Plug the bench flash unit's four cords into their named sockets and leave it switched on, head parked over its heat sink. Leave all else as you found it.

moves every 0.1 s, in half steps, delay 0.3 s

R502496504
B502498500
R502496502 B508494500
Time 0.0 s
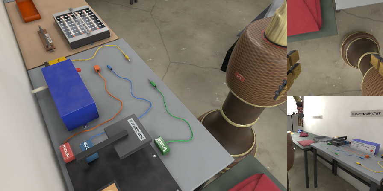C550 R619632341500600501458499591132e645489411

B516487500
B524481500
R493498505 B531475500
B536471500
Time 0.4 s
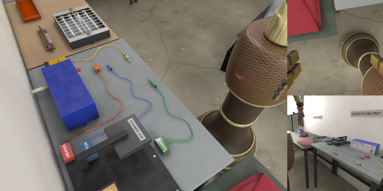C550 R618632341500600501458499591132e644489411

B540467500
B542466500
B542466500
B540467500
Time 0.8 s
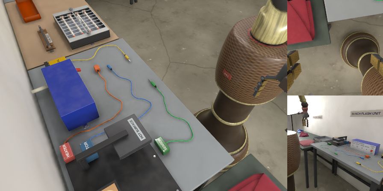C550 R598632346500600501458499591132e624489416

B537470500
B532474500
B525480500
B517486500
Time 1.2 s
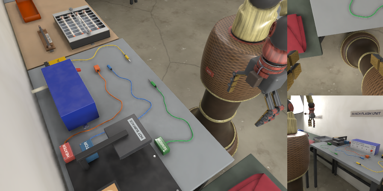C550 R581632351500600501458499591132e609489420

B509493500
hold
hold
hold
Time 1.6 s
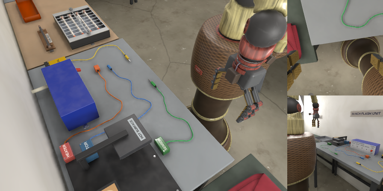C550 R569632354501600501458499591132e595489424

hold
hold
hold
hold
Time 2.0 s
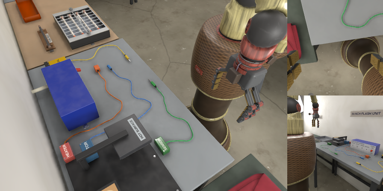C550 R570632354500600501458499591132e595489424

hold
R490498515500502500500
R472500529
R454502547500504500500
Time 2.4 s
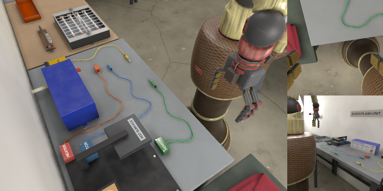C550 R569632354500600501458499591132e595489424

R443502558
R431504571500504502500
R425504578500504502500
R418504583500504502500
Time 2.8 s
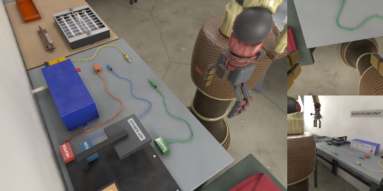C550 R561633361501600501460500592132e592488427

R417506587
R413506587502504502500
R413506587502504502500
R413506587502504502500
